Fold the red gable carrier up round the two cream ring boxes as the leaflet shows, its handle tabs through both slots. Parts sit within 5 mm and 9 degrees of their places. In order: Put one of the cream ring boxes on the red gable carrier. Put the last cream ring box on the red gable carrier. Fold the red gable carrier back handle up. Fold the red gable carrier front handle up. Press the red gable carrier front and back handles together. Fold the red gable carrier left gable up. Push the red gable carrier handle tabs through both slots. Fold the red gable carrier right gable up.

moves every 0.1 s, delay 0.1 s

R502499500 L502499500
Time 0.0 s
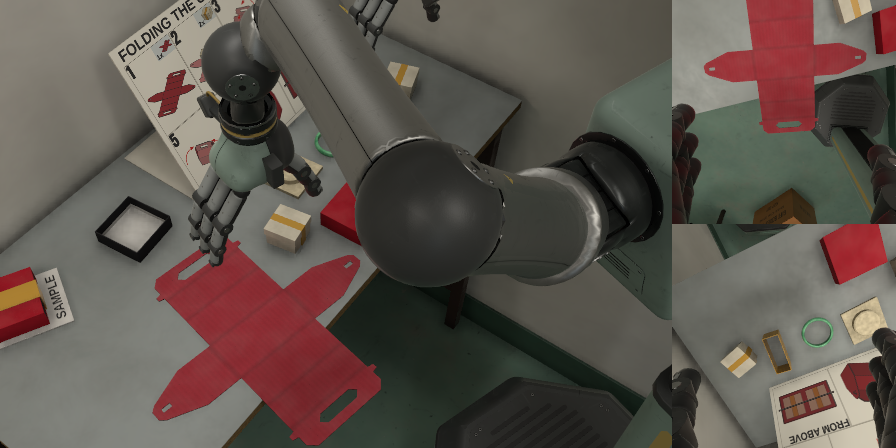C552 R526703504501600500418501443126t500425645i523574647m500574647r477574647e601619493 L479688401500600500582500557126t500576645i523426647m500426647r477426647e519606336

hold
R503499501 B500501500
R504499502 B500502501
R505499503 L501499499 B499504501
R506500504 B499505501
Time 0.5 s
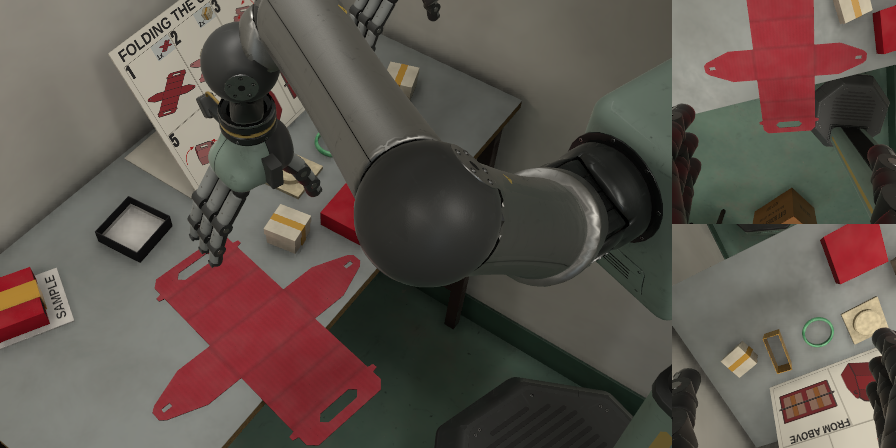C552 R526703505501600500418501443126t500425645i523574647m500574647r477574647e601619494 L478688400500600500582500557126t500576645i523426647m500426647r477426647e519606336

R507499504 B499506502
R508499505500501500500 B499506503
R510499507 B499507502
R511499508 B498509502
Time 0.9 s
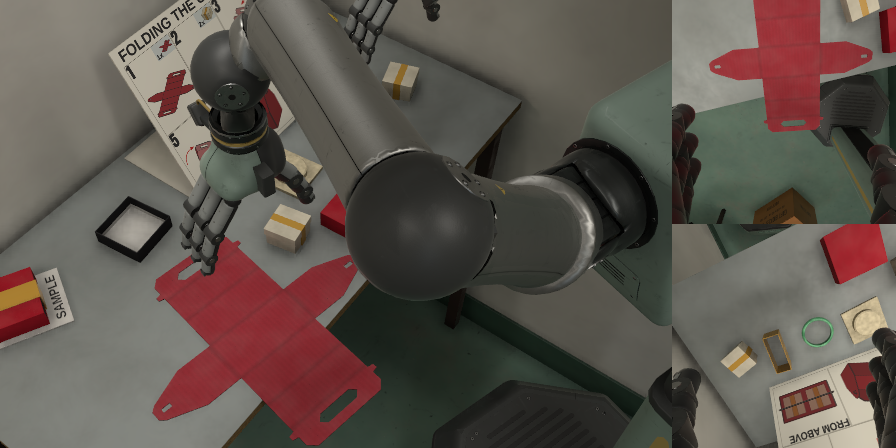C552 R526703505501600500418501443126t500425645i523574647m500574647r477574647e601618494 L476688397500600500582500558126t500576645i523426647m500426647r477426647e517606333

R512499509 B498510503
R512499509500501500500 B498510504
R513499510 B498511504
R514500512500501500500 B498512504
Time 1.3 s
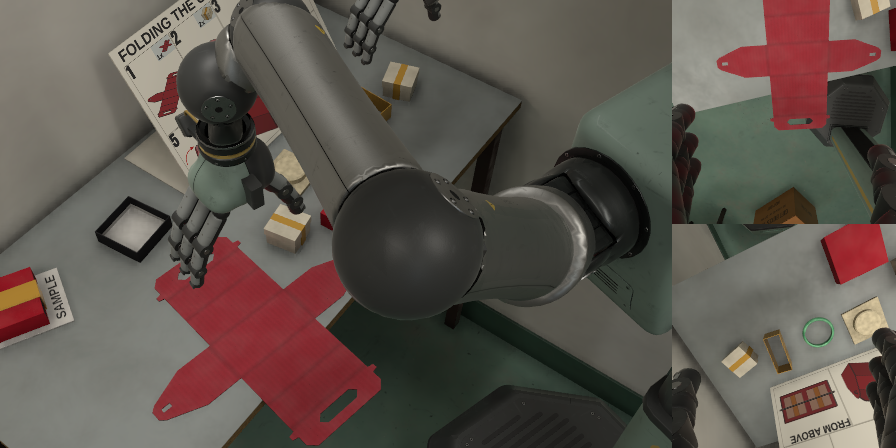C552 R527703505501600499418501443126t500425645i523574647m500574647r477574647e602617494 L473688392500600500581500559126t500576645i523426647m500426647r477426647e515606329

R514500512 B498513504
R516499513500501500500 B498514504
R516499513 B498514504
R516499513500501500500 B497514504
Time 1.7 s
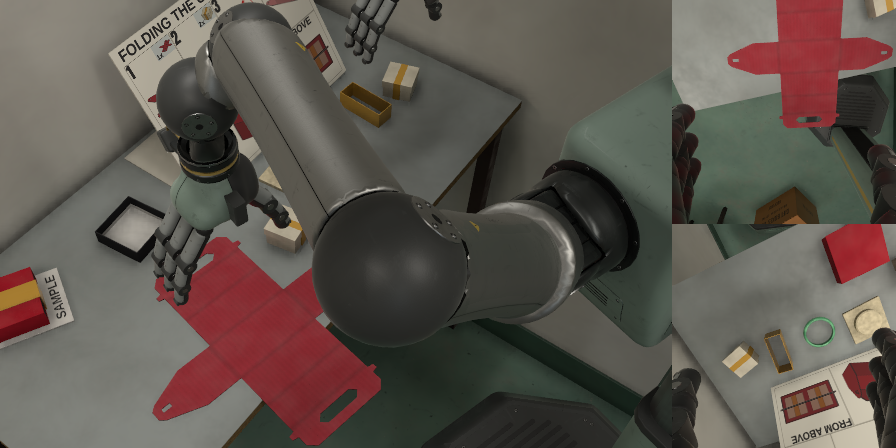C552 R527703505501600499418500443126t500425645i523574647m500574647r477574647e601617494 L469688387500600500580500560126t500576645i523426647m500426647r477426647e511606323

R518499514 B497515505
R518499514500501500500 B497516505
R518499515501502500500e512497506 B497516505
R517499516e513496505 B497516505
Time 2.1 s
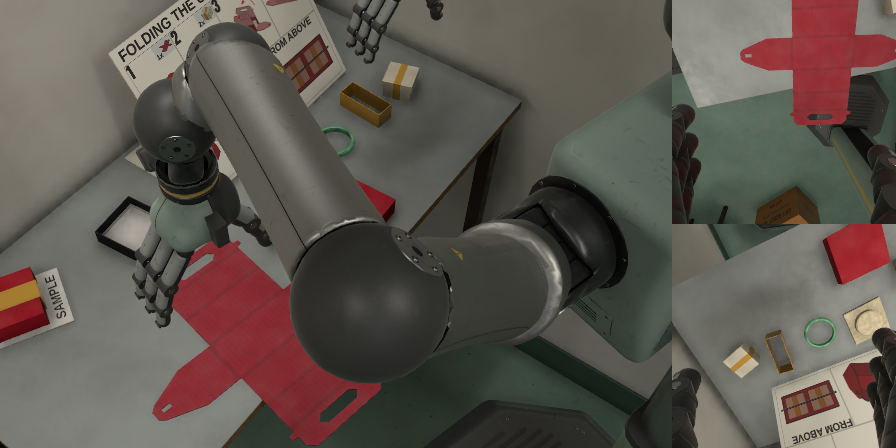C552 R528703505501600500417501444126t500425645i523574647m500574647r477574647e601616493 L464688379500600500579500561126t500576645i523426647m500426647r477426647e508606317

R518499515500501500500 B498517505
R519500516 B498517505
R518500516500501500500 B497517505
R519499516 B497517506
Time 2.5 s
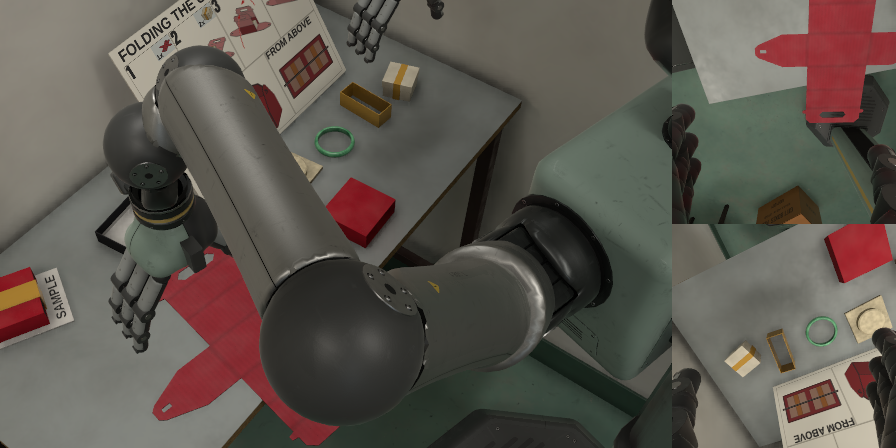C552 R528703506501600500418501443126t500425645i523574647m500574647r477574647e601615491 L459688372500600500578500562126t500576645i523426647m500426647r477426647e504606310

R519499515500501500500 B497517506
R518499515500501500500 B497516505
R518499515500502500500 B497516505
R519499516 B497516505
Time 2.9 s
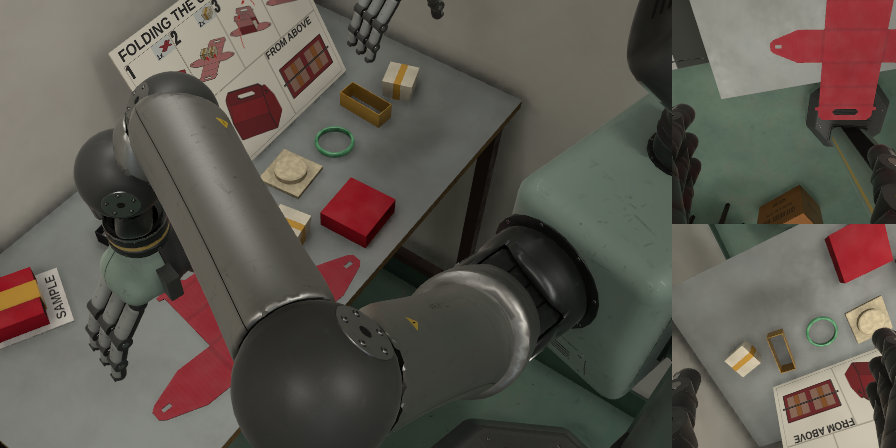C552 R528703506501600500417500444126t500425645i523574647m500574647r477574647e601615489 L455688364500600500577500563126t500576645i523426647m500426647r477426647e500606303

R517499515 B497516505
R517499514500501500500e510498502 B498515505
R516499513 B498515505
R516500513500501500500 B498514504
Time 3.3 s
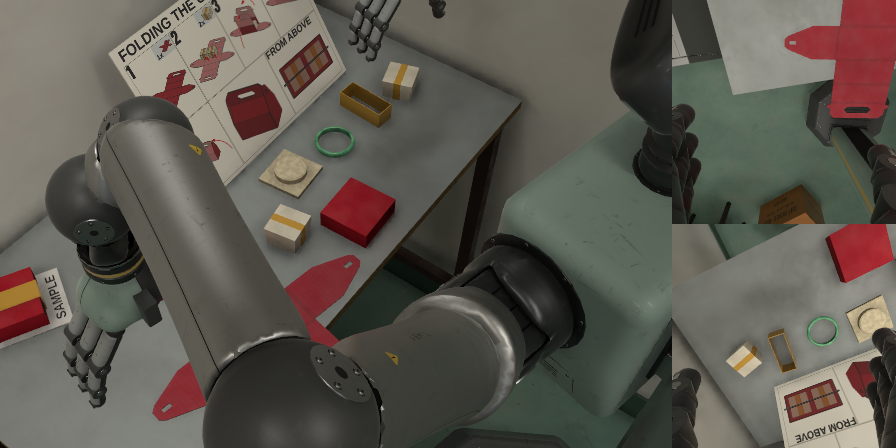C552 R528703506501600499418500443126t500425645i523574647m500574647r477574647e600615486 L450688357500600500576500565126t500576645i523426647m500426647r477426647e497607296

R515500513 B497513504
R515499512501501500500 B497513504
R515499511 B498512504
R513499510500501500500 B499511503
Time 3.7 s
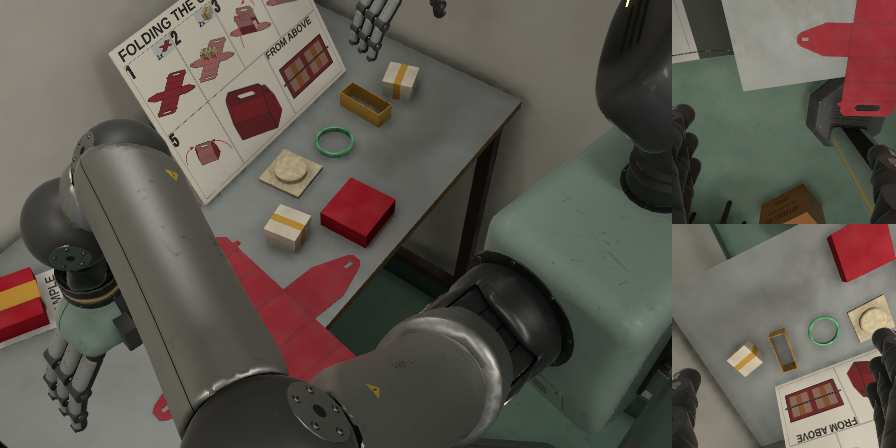C552 R529703506501600500418501443126t500425645i523574647m500574647r477574647e600615483 L447688350500600500576500565126t500576645i523426647m500426647r477426647e494606291

R511500510 B498510503
R511500510 B498510503
R511499508500501500500 B499509503
R510499506 B499508503
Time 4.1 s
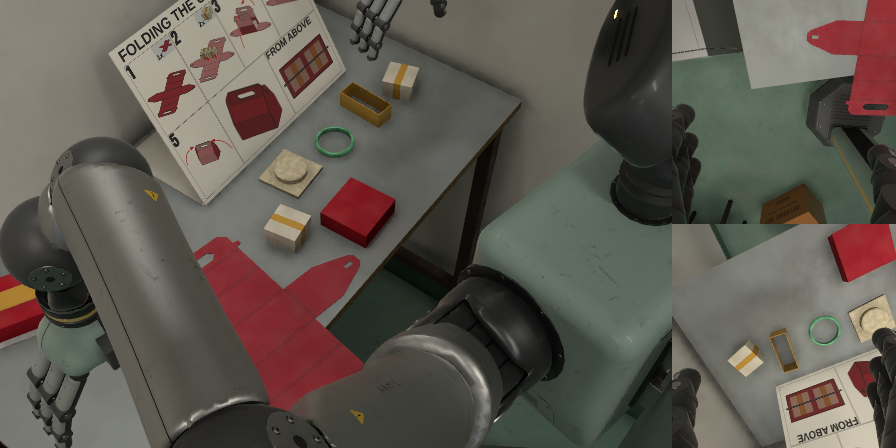C552 R529703507501600500417501444126t500425645i523574647m500574647r477574647e599615481 L444688346500600500575500566126t500576645i523426647m500426647r477426647e492607286

R508500506 B499507502
R507500505 B499506502
R506499504 B499504501
R505499503 B499503501
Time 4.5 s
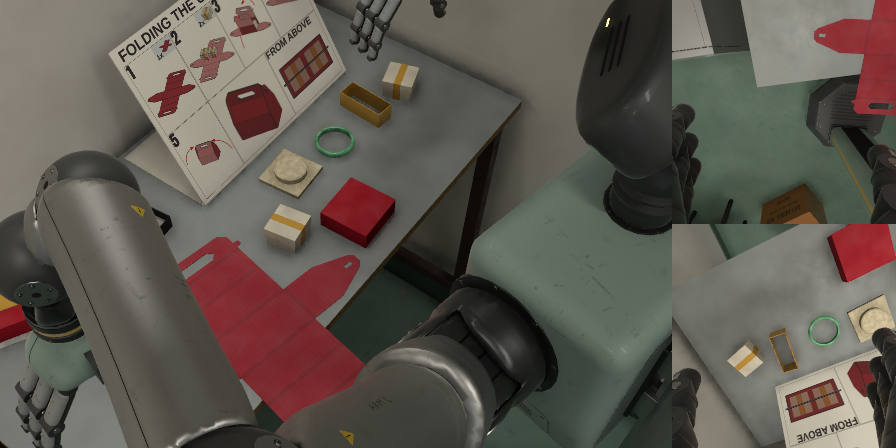C552 R529703506501600500418501443126t500425645i523574647m500574647r477574647e598615480 L442688343500600500575500567126t500576645i523426647m500426647r477426647e490607284

R504499502
R503500501 B500501501
hold
hold
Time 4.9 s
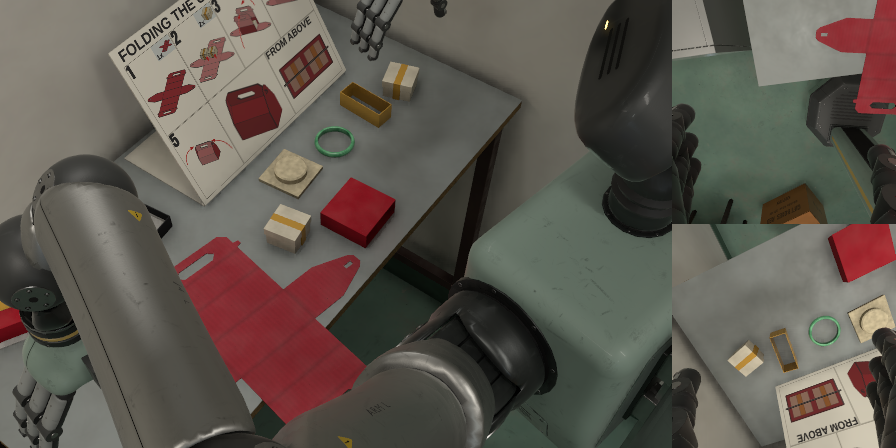C552 R529703507501600500418501443126t500425645i523574647m500574647r477574647e598616480 L442688342500600500574500567126t500576645i523426647m500426647r477426647e490606283

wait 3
L502500500
L501502500501500499500
L501503500503500499500
L501505500504499498500e493511493
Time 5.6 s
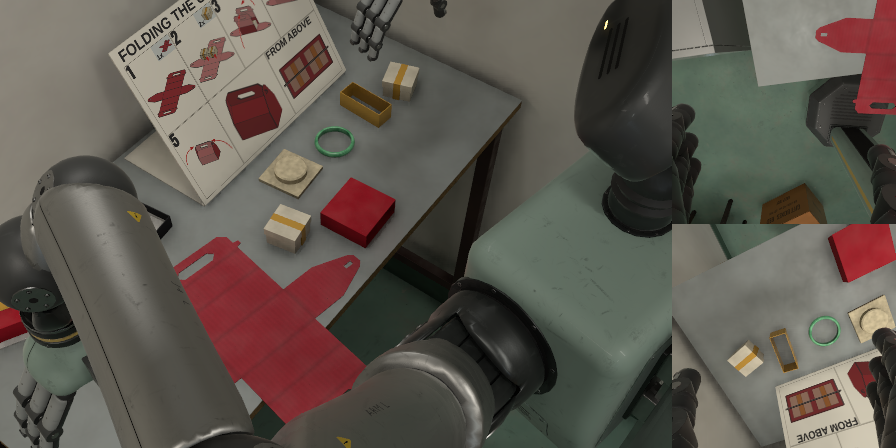C552 R529703507501600500418501443126t500425645i523574647m500574647r477574647e598616480 L442688342501600501574499567126t500576645i523426647m500426647r477426647e490608282

L502507500504499497500e490514492
L502509501504499497500e489516491
L502510502505499497500e488518490
L502512504506499495500e486522490
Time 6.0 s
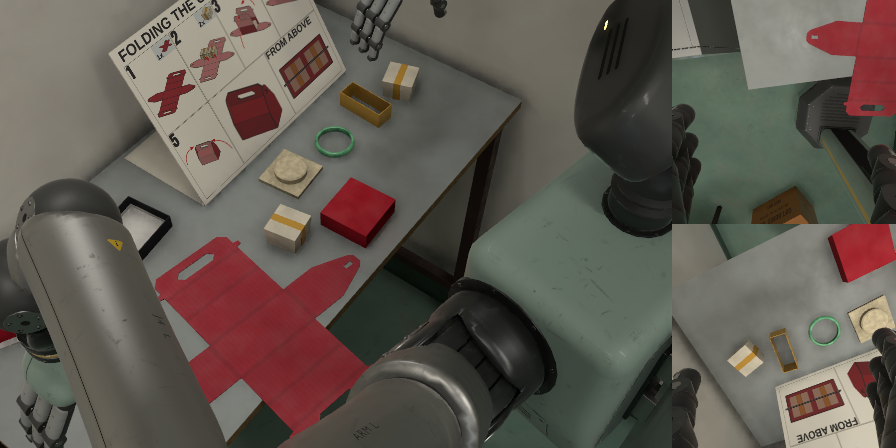C552 R529703507501600500418501443126t500425645i523574647m500574647r477574647e598615480 L442692343505600507573492568126t500576645i523426647m500426647r477426647e486615277

L503514506507500495500e485525490
L504516508507500494500e484528490
L505517510507501494500e481531492
L506518513508501494500e480535493
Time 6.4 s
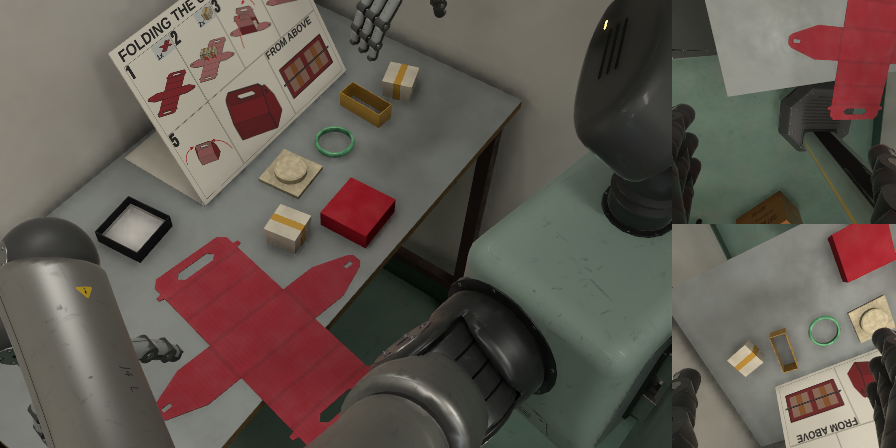C552 R529703507501600500418501443126t500425645i523574647m500574647r477574647e598616480 L443699346513598518572478566126t500576645i523426647m500426647r477426647e479627273

L508519517508502493500e479537495
L510520520508503492500e477539500
L511520524508503492500e476542503
L512519528508501491500e476543507
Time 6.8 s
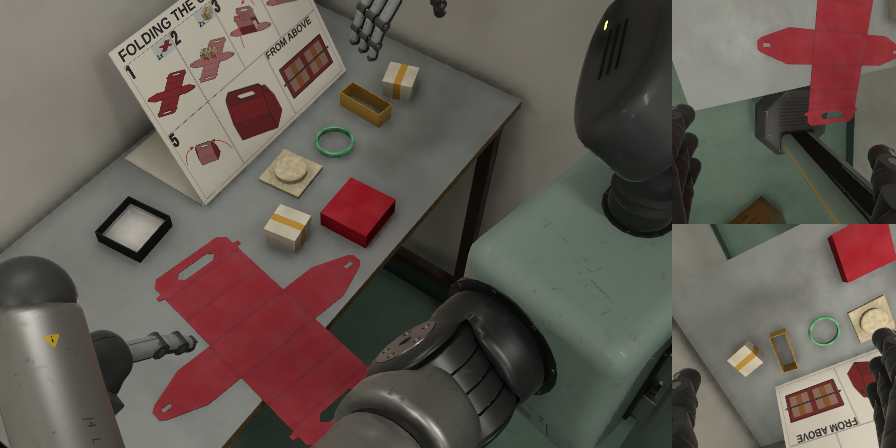C552 R529703507501600500418501443126t500425645i523574647m500574647r477574647e598616480 L447708354525593529570462560126t500576645i523426647m500426647r477426647e470644272

L514519533506497488500e474544512
L515519538503491485500e473544518
L516518544500485482500e473542523
L517516548496482480500e475540529
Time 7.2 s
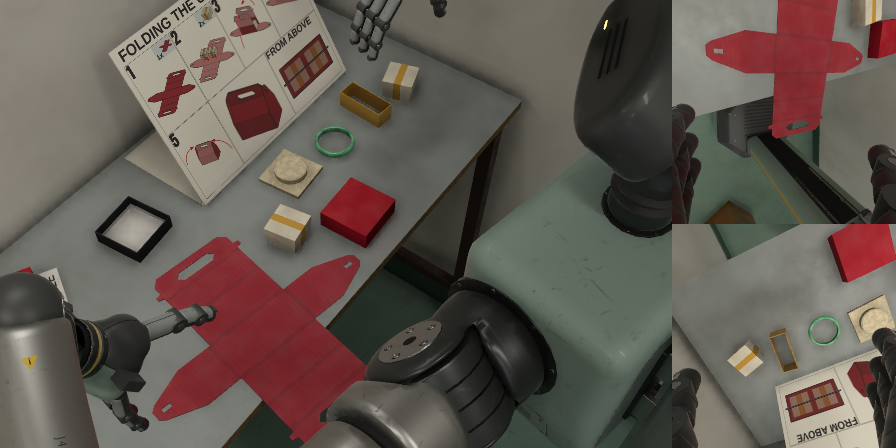C552 R529703507501600500418501443126t500425645i523574647m500574647r477574647e598616480 L453717370540583538555445563126t500576645i523426647m500426647r477426647e459663279

L520513549493482480500e475534534
L523510551490483480500e476528540
L526508551488485482500e477520544
L528506550485486484500e478513549
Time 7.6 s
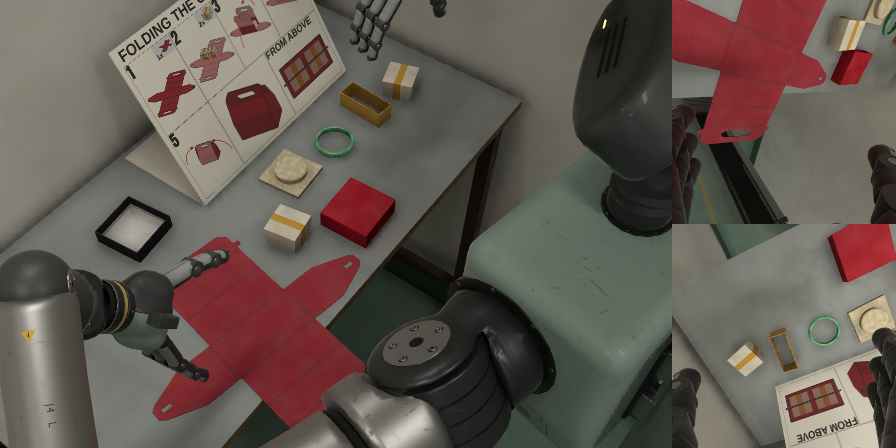C552 R529703507501600500418501443126t500425645i523574647m500574647r477574647e598616480 L462723393554574541519443580126t500576645i523426647m500426647r477426647e448675296

L529505548483487486500e481505551
L530504545481487489500e483500554
L531503542480487492500e486496555
L530503538479488495500e491488555
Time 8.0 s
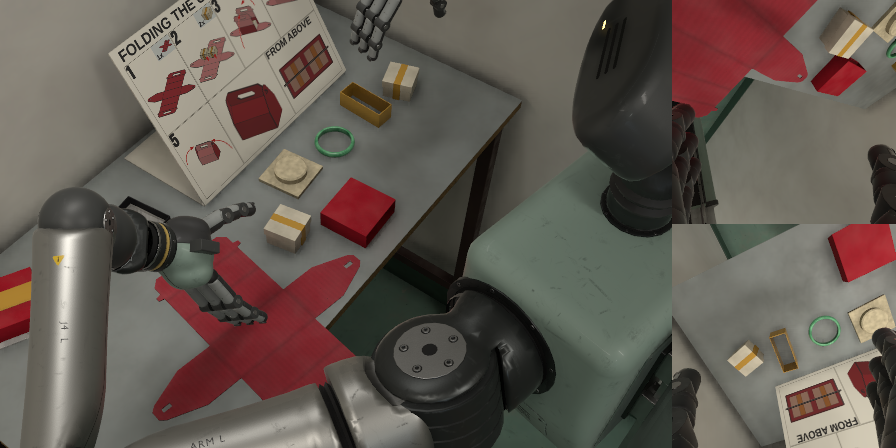C552 R529703507501600500418501443126t500425645i523574647m500574647r477574647e598615480 L474725413561573532492465593126t500576645i523426647m500426647r477426647e441675319

L528503534479488498500e495482554
L525503530479487501500e499476552
L521505526480485504500e503474548
L516505523481485507500e505472547
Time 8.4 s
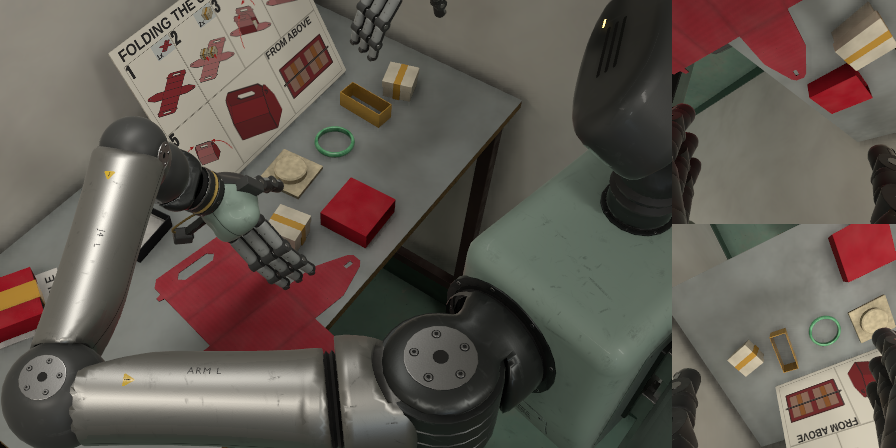C552 R529703507501600500418501443126t500425645i523574647m500574647r477574647e598616480 L485727428557580519473496596126t500576645i523426647m500426647r477426647e440666341

L511504519482484509500e509469544
L507504516483484510500e511467539
L502504514485483511500e514467536
L498502512488483512500e515469530
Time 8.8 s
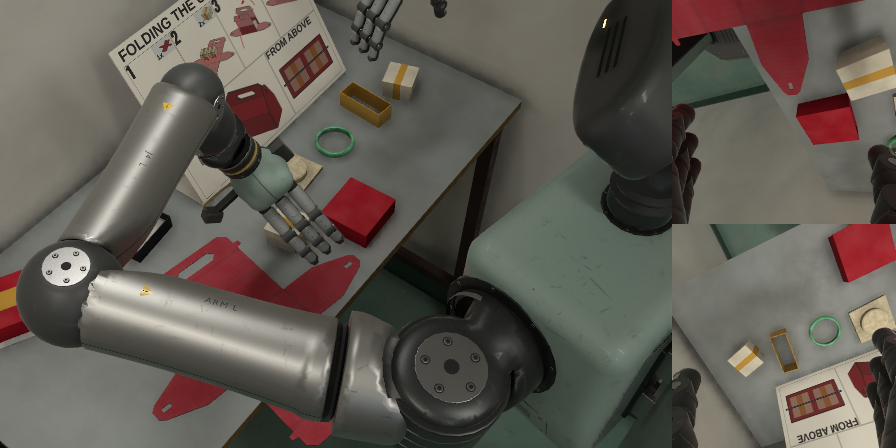C552 R529703507501600500418501443126t500425645i523574647m500574647r477574647e598615480 L489730436543590508450516585126t500576645i523426647m500426647r477426647e445652358

L494501510490483513500e517471528
L491500508491484513500e518472525
L489499507493485513500e519473522
L488498506495486512500e518476518
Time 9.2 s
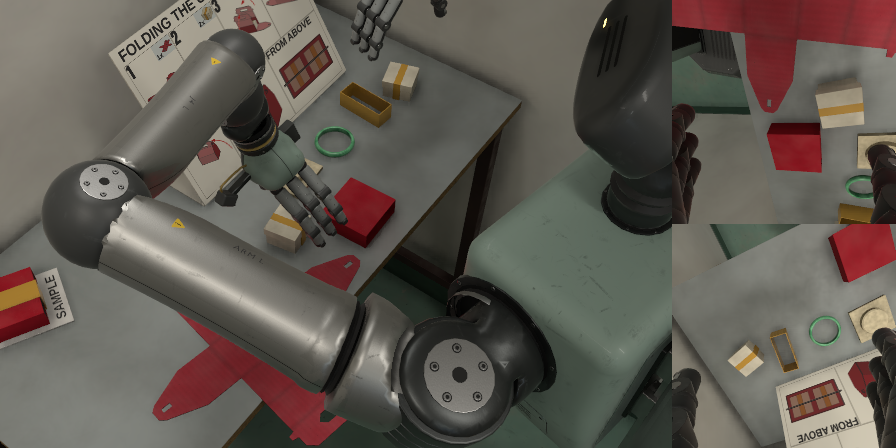C552 R529703507501600500418501443126t500425645i523574647m500574647r477574647e598615480 L485731441524597503428516567126t500576645i523426647m500426647r477426647e452639369

L488496505496487511500e517479515
L488495504497488510500e516481514
L489496503498490509500e514485511
L491496502499492507500e511488508
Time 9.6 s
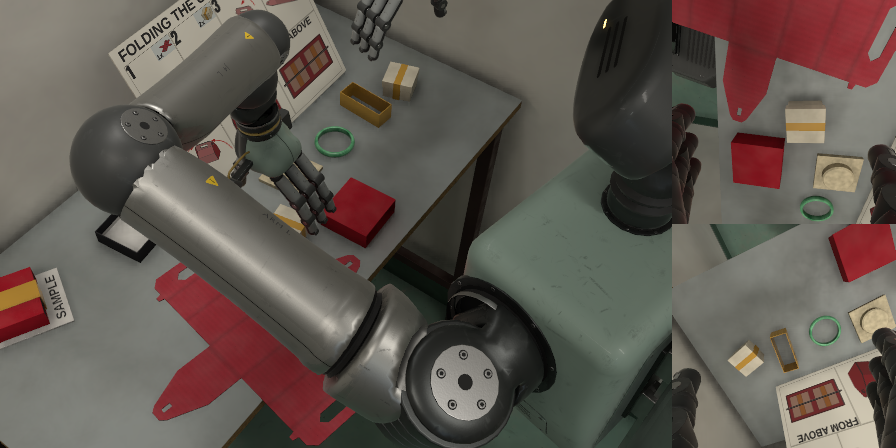C552 R529703507501600500418501443126t500425645i523574647m500574647r477574647e598615480 L479729443508600500414506551126t500576645i523426647m500426647r477426647e459631374

L493496501500494505500e508492506
L495497501500496504500e506495505
hold
L500499499
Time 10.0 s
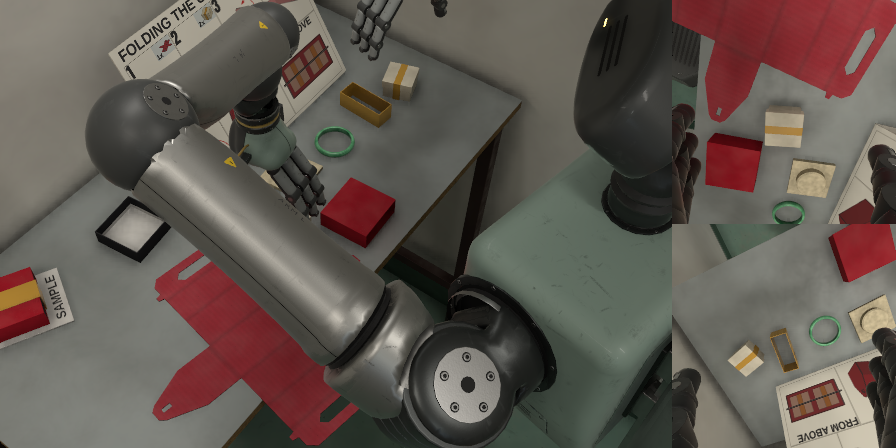C552 R529703507501600499418501443126t500425645i523574647m500574647r477574647e598615480 L476728444500600500410500544126t500576645i523426647m500426647r477426647e461628375

hold
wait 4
L501499498
hold
L500499498
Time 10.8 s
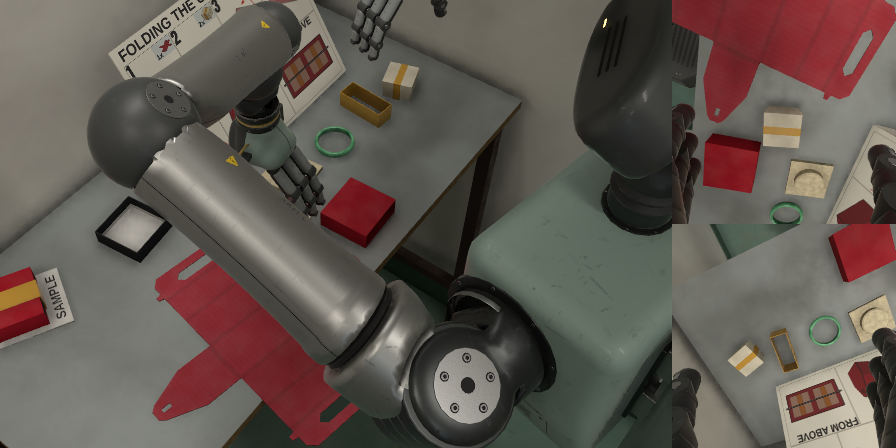C552 R529703507501600500418501443126t500425645i523574647m500574647r477574647e598615480 L476728444500600500410500544126t500576645i523426647m500426647r477426647e461628375

hold
hold
R501509505500495500500t500502500i500498500m500498500r500498500 L502504502t500497500i500503500m500503500r500503500
R502520512500489500500t500506500i500494500m500494500r500494500 L503508504t500494500i500506500m500506500r500506500
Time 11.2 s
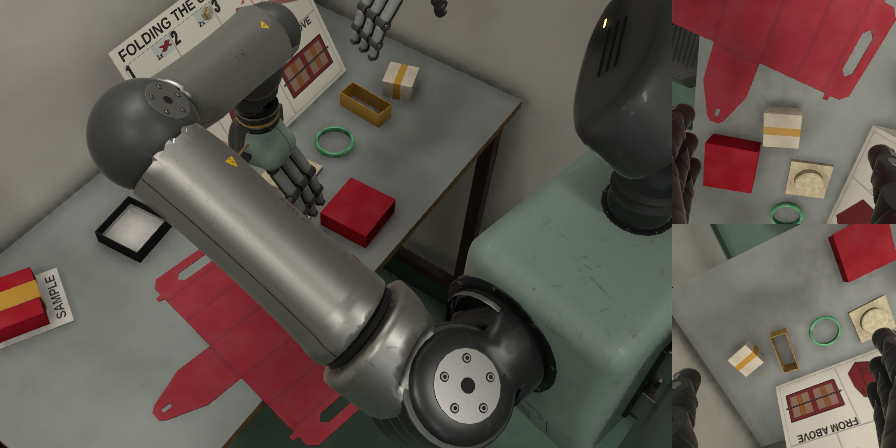C552 R529704508501600500419501441126t500425645i523573647m500573647r477573647e598616480 L476729444500600500410500544126t500575645i523427647m500427647r477427647e461628376

R503525516500487500500t500509500i500491500m500491500r500491500e495518511 L504510506t500491500i500509500m500509500r500509500
R503524516500487501500t500510500i500490500m500490500r500490500e496519512 L504510507t500490500i500510500m500510500r500510500
R503523514500487501500t500510499i500490499m500490499r500490499e496518511 L504510506t500490500i500510500m500510500r500510500
R503522513501487500500t500508499i500490499m500490499r500490499e495520511 L504509504500500501500t500492500i500510500m500510500r500510500
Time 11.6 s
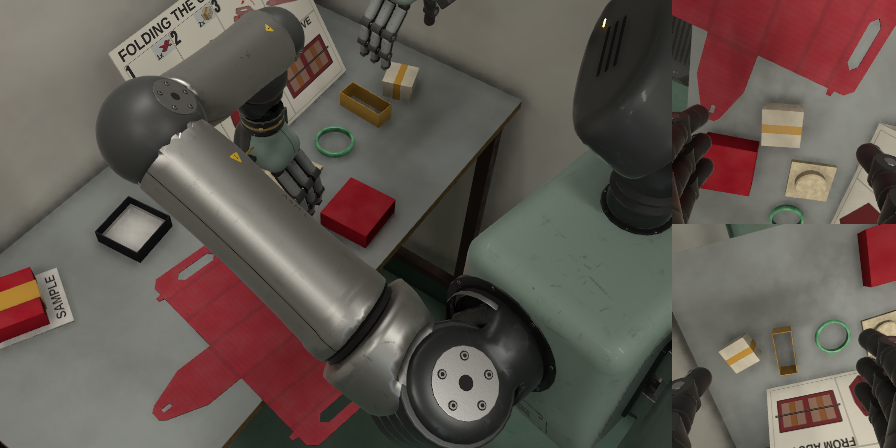C552 R530716515501600499433500426106t500437645i523560647m500560647r477560647e597623485 L478734448500600500410501544106t500564645i523439647m500439647r477439647e462631380

R502522513501487500500t500506500i500490500m500490500r500490500e495522511 L503509504t500494500i500510500m500510500r500510500
R502523514501487500500t500506500i500495500m500495500r500495500e495523510 L503510504t500494500i500511500m500511500r500511500
R502523514501487500500t500507500i500494500m500494500r500494500 L503510504t500493500i500504500m500504500r500504500
R502523514500488501500t500508500i500495500m500495500r500495500e494519507 L503509504t500492499i500504500m500504500r500504500
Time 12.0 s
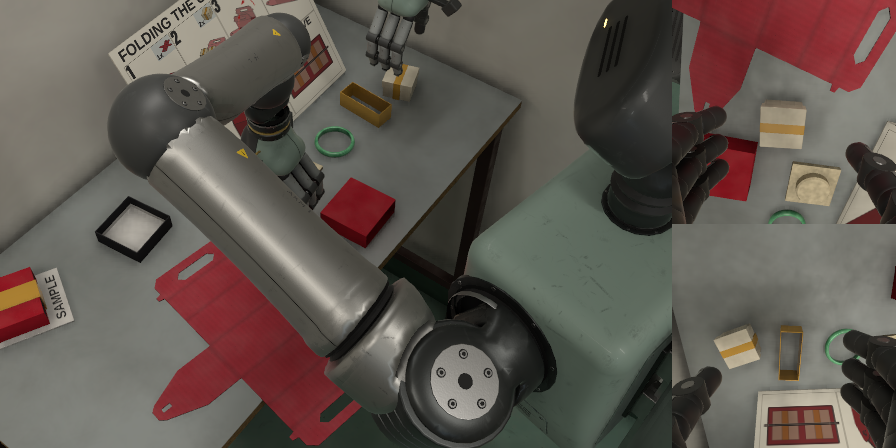C552 R531726522501600500449500414090t500444645i523551646m500551646r477551646e596632489 L479738450499600499410500544088t500556646i523451647m500451647r477451647e463634383

R503522514500488501500t500502500i500498500m500498500r500498500e494521508 L503509504t500496500i500500499m500500499r500500499
R503522515501487500500t500509500i500493500m500493500r500493500e492520506 L503509504t500496500i500505500m500505500r500505500
R503522516501489500500t500500499i500498500m500498500r500498500e491522506 L502509503t500501500i500501500m500501500r500501500
R503522517500491500500t500502499e490521504 L502509503t500498499i500501500m500501500r500501500
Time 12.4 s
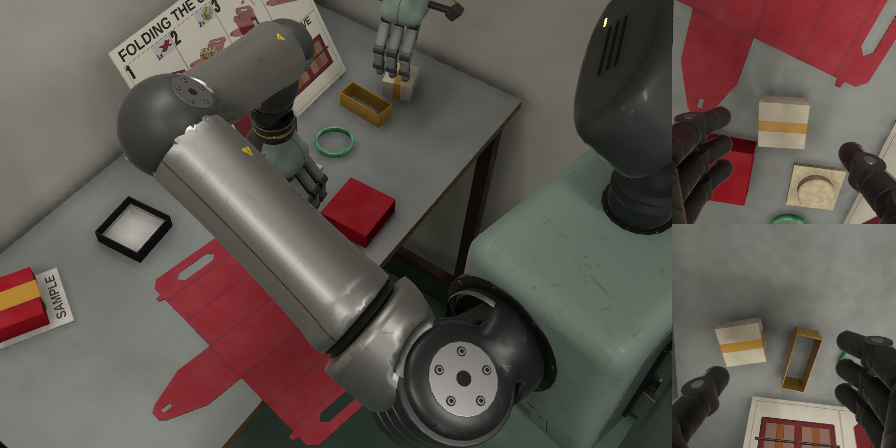C552 R532736529500600500465500406078t500450645i523546646m500546646r477546646e594640492 L480742452499600500410500544081t500552646i523453647m500453647r477453647e464637386

R503520519t500503500i500499500m500499500r500499500e489522503 L502509503t500496500i500502500m500502500r500502500
R503518521t500502500i500501500m500501500r500501500e487525503 L502509502t500486500i500507500m500507500r500507500
R504519521501500500500 L502508502t500498500i500499500m500499500r500499500
R503518520 L502508502
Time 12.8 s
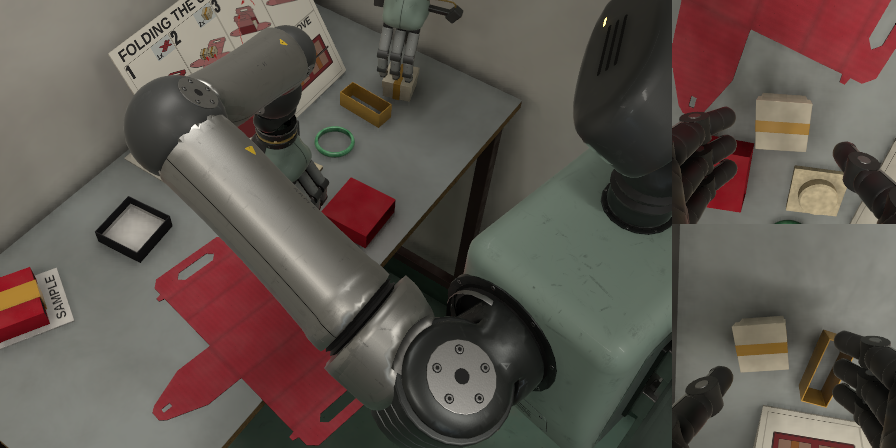C552 R533744537500600499469499405078t500451645i523546646m500546646r477546646e591648493 L481746453499600499410500544071t500545645i523457647m500457647r477457647e465639388

R502510512 L501505501i500496500m500496500r500496500
R501501503
hold
hold
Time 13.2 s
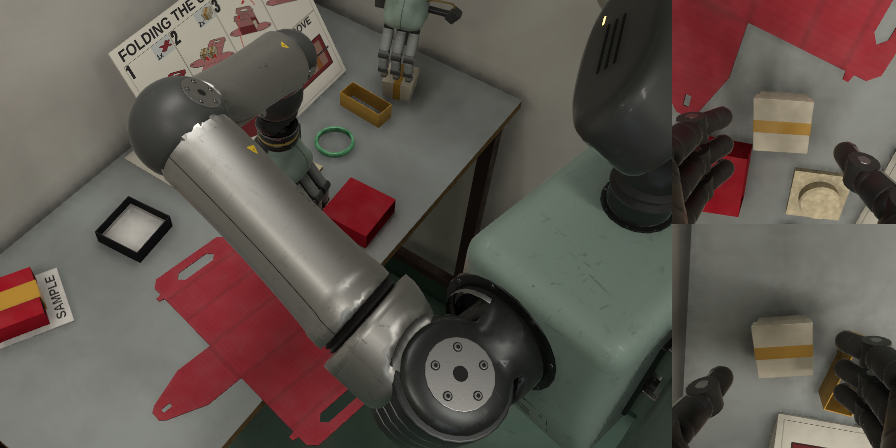C552 R534748542500600500470500405078t500451645i523547646m500547646r477547646e587652493 L481748454499600500410500544077t500548645i523453647m500453647r477453647e465640389

R500499498
hold
hold
L500499499
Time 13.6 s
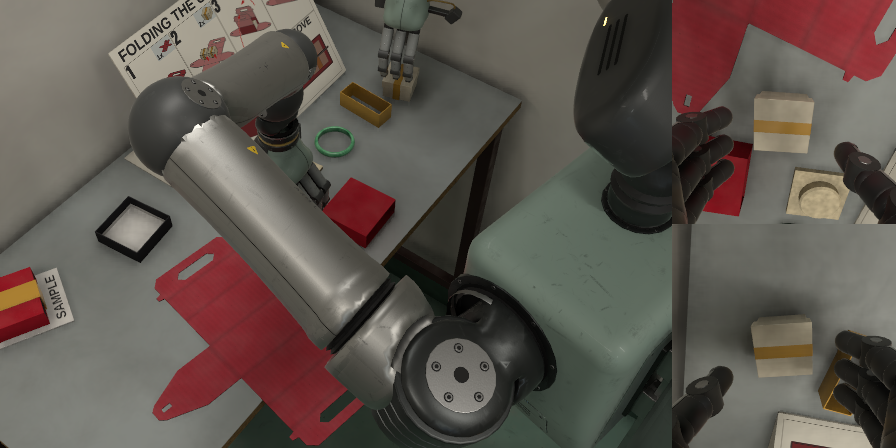C552 R534748542500600500470500405078t500451645i523547646m500547646r477547646e587652493 L481748454499600500410500544078t500549645i523453647m500453647r477453647e465640389

L500499499
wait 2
R500510499 L500511499
R500521499e493522501 L501522499
R500524499 L501524500
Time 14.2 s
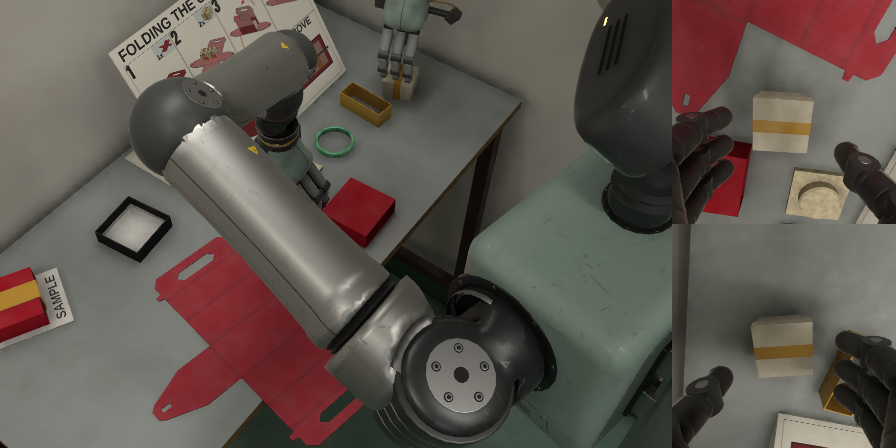C552 R534752542500600500470500405078t500451645i523547646m500547646r477547646e587656494 L481751454499600500410500544078t500549645i523453647m500453647r477453647e465644391

R501520500500501500500 L500520500
R500515499 L501516499
R500512497 L501513498
L500507498
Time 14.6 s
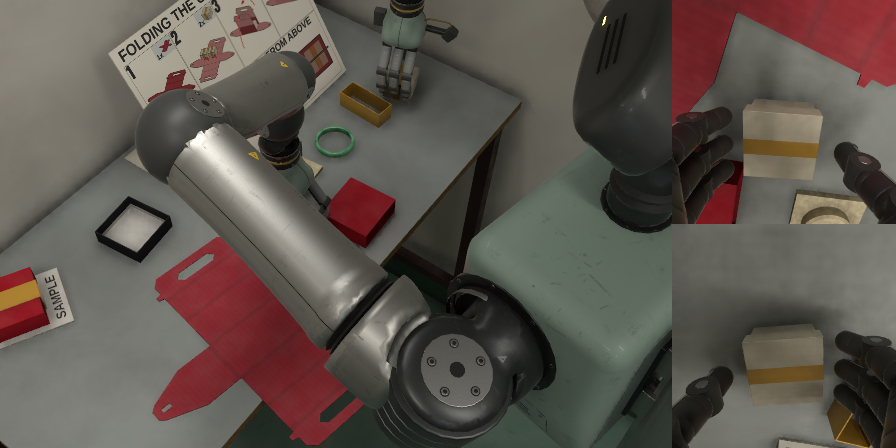C552 R534760542500600499469500405078t500451645i523547646m500547646r477547646e585661494 L481759455499600499410500544078t500549645i523453647m500453647r477453647e465648392

R501501498
hold
Rt500502500i500498500m500498500r500498500 Lt500498500i500502500m500502500r500502500
Rt500505500i500495500m500495500r500495500 Lt500494500i500505500m500505500r500505500
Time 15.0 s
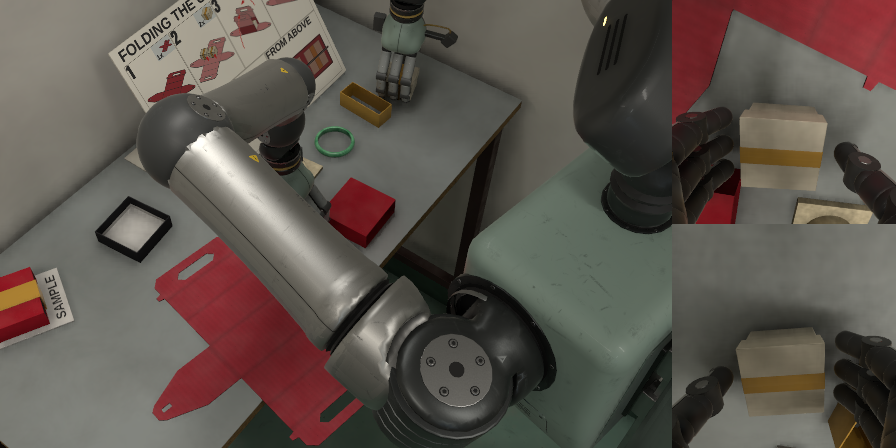C552 R534761542500600500469500405078t500451645i523546646m500546646r477546646e585662494 L481761455499600500410500544077t500548645i523453647m500453647r477453647e465649393

Ri500495500m500495500r500495500 Lt500495500
Rt500504500i500495500m500495500r500495500 Li500505500m500505500r500505500
Rt500503500i500495500m500495500r500495500 Lt500497500i500505500m500505500r500505500
Rt500505500i500495500m500495500r500495500 Lt500496500i500505500m500505500r500505500
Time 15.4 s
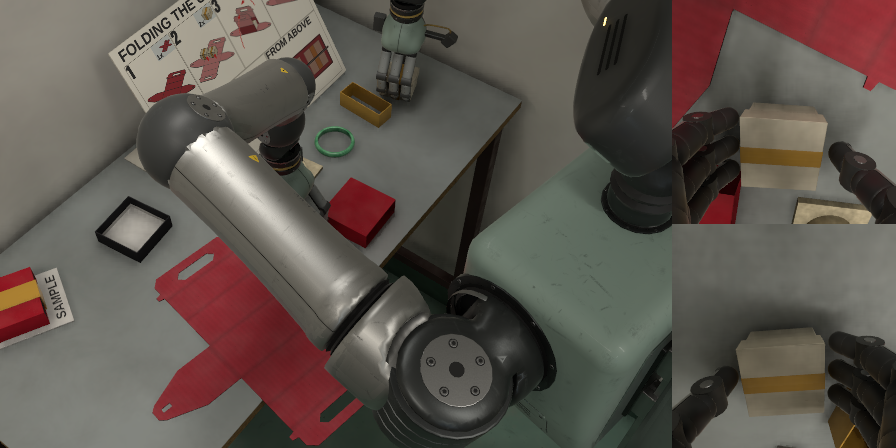C552 R534761542500600500469500405068t500455645i523541646m500541646r477541646e585662494 L481761455499600500410500544068t500544645i523458647m500458647r477458647e465649393

Ri500495500m500495500r500495500 Lt500496500i500505500m500505500r500505500
Rt500505500i500495500m500495500r500495500 Lt500495500i500505500m500505500r500505500
Rt500505500i500495500m500495500r500495500 Lt500495500i500505500m500505500r500505500
Rt500505500i500495500m500495500r500495500 Lt500495500i500505500m500505500r500505500
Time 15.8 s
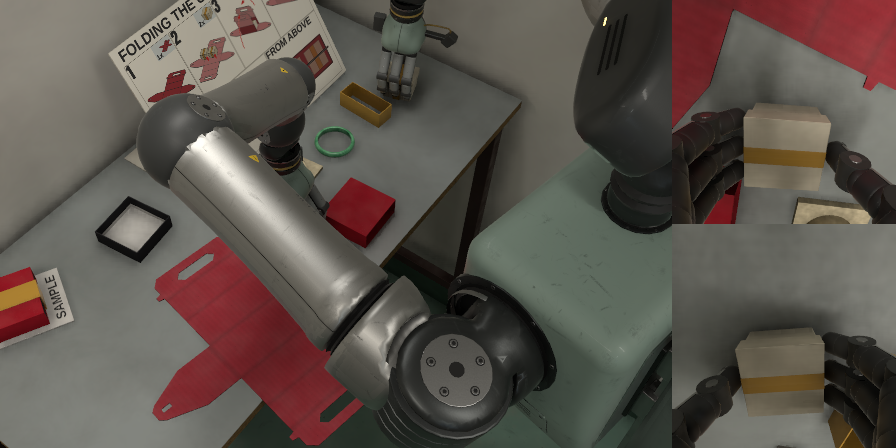C552 R534761542500600500469500405057t500461645i523535647m500535647r477535647e585662494 L481761455499600500410500544057t500539645i523465647m500465647r477465647e465649393

Rt500501500i500495500m500495500r500495500 Lt500500499i500505500m500505500r500505500
Rt500503500i500499500m500499500r500499500 Lt500497500i500501500m500501500r500501500
Rt500509499i500498500m500498500r500498500 Lt500491498i500502499m500502499r500502499
Rt500515498i500496499m500496499r500496499 Lt500485498i500504499m500504499r500504499
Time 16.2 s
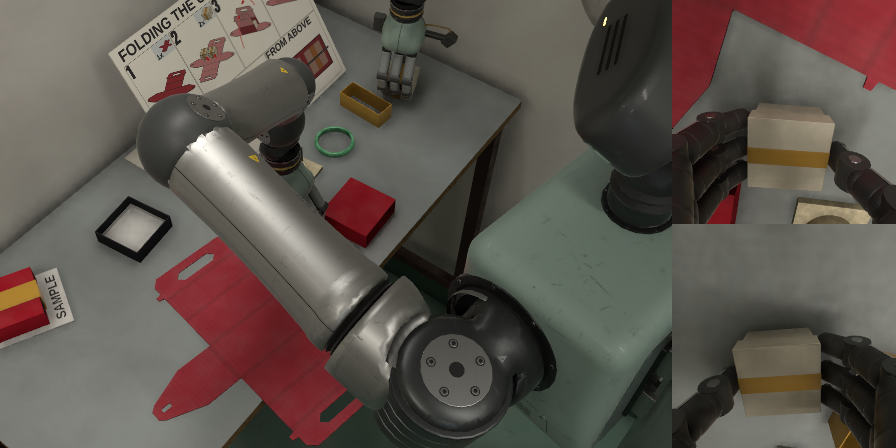C552 R534761542500600500469500405055t500460645i523533647m500533647r477533647e585662494 L481761455499600500410500544055t500540645i523467647m500467647r477467647e465649393

Rt500515497i500494499m500494499r500494499 Lt500485497i500506499m500506499r500506499
Ri500492499m500492499r500492499 Li500508499m500508499r500508499
hold
Rt500513498 Lt500487498
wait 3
R501498498
R501497497
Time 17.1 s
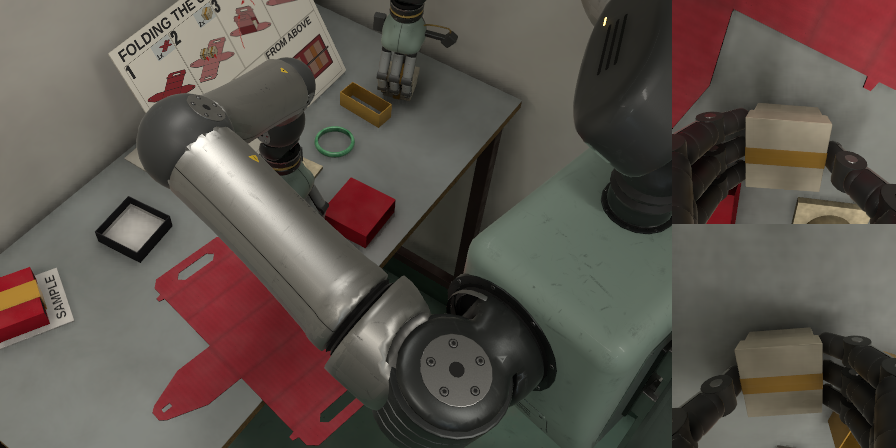C552 R534761542500600500469500405053t500463645i523533647m500533647r477533647e585662494 L481761455499600500410500544052t500537645i523467646m500467646r477467646e465649393

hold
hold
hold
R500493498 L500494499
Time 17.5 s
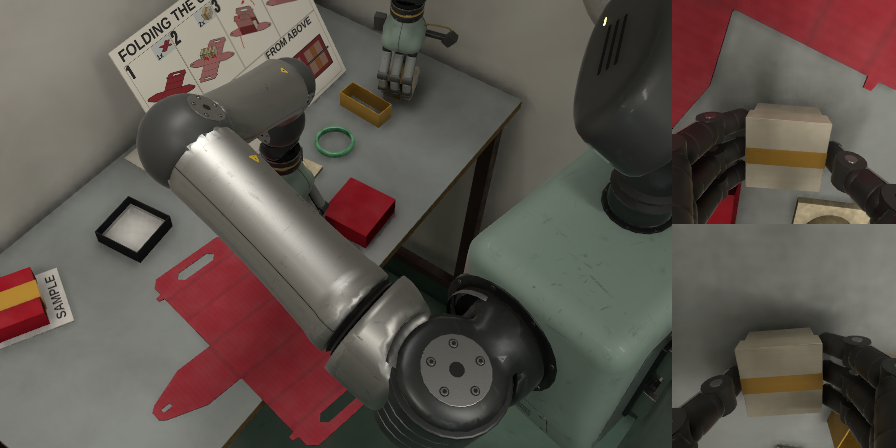C552 R534761542500600500469500405053t500463645i523533647m500533647r477533647e586661494 L481761455499600500410500544052t500537645i523467646m500467646r477467646e465649393

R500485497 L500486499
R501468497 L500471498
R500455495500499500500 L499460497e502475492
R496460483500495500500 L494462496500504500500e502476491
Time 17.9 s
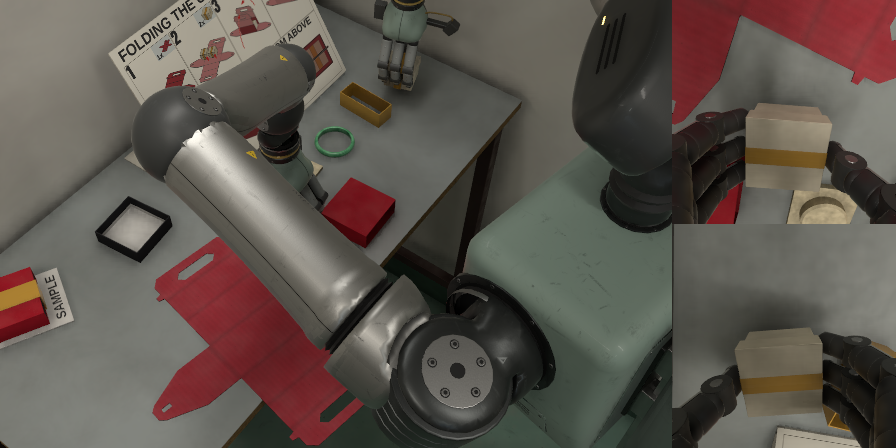C552 R533749541500600500470500405053t500463645i523533647m500533647r477533647e588654494 L481750455499600500410499544052t500537645i523467646m500467646r477467646e465642390

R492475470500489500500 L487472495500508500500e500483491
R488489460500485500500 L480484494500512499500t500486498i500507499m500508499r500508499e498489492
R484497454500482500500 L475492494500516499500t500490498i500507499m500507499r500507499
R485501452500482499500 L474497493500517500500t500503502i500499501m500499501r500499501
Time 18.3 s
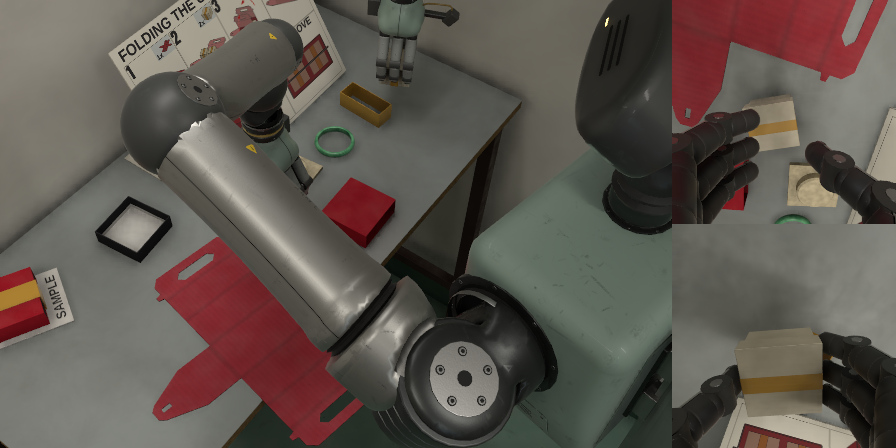C552 R529743528500600500487500401053t500463645i523533647m500533647r477533647e592648494 L475742453500600500417500557032t500524643i523474646m500474646r477474646e465636386

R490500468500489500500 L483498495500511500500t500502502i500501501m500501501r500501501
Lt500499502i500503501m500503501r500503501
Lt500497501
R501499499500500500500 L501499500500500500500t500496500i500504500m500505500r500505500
